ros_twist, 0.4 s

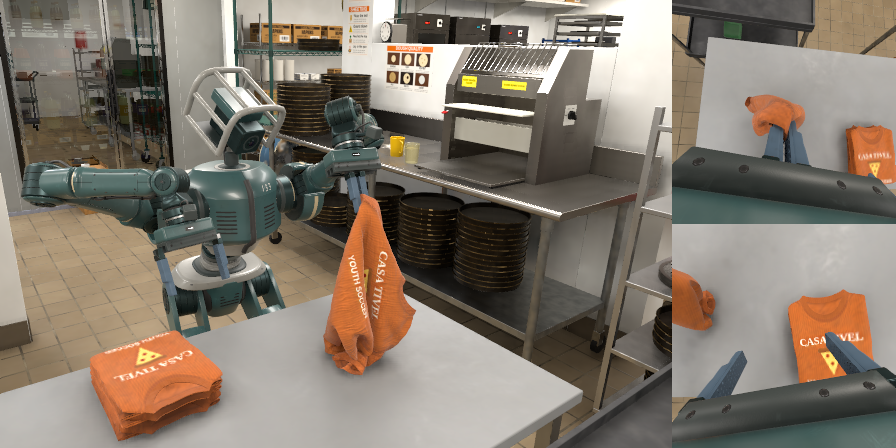R 469 -265 213, 42 8 -91, 18 -98 0, 110. L 579 54 351, 49 -7 -87, -13 -99 1, 5. Base. Camera 1443 -591 675, -79 53 -32, 55 83 2

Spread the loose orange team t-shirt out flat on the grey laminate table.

right_twist: {linear: {x: 0.000, y: 0.000, z: 0.000}, angular: {x: 0.00, y: 0.00, z: 0.00}}
right_gripper: {position: 0.110}
left_twist: {linear: {x: 0.000, y: 0.000, z: 0.000}, angular: {x: 0.00, y: 0.00, z: 0.00}}
left_gripper: {position: 0.000}
cmd_vel: {linear: {x: 0.000, y: 0.000}, angular: {z: 0.000}}
